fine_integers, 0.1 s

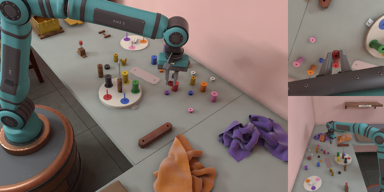R 605 -496 124, 1 -1 -100, -74 68 -1, 19. Base. Camera 28 -1089 817, 44 58 -69, 82 -58 3
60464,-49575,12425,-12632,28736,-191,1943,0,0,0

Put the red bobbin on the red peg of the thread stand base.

53808,-44228,13992,-13763,28244,16,0,1,-8,-1
